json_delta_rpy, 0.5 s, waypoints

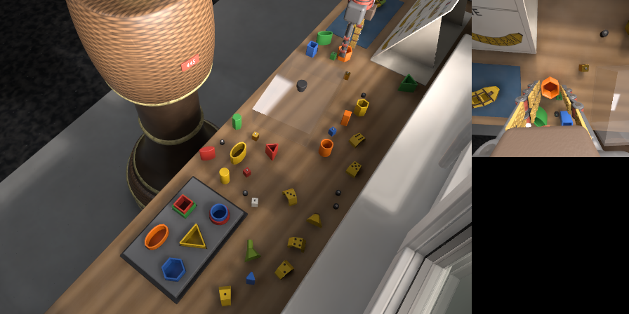R 393 483 810, -1 -1 -100, 29 -96 1, 46. Base. Camera 859 -409 1684, -39 34 -85, 68 74 -2

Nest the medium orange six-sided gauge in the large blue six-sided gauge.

{"arm": {"position": {"x": -0.5, "y": -0.2, "z": -1.8}, "rotation": {"roll": 0.4, "pitch": -0.3, "yaw": 0.0}, "grip": 0.05}}
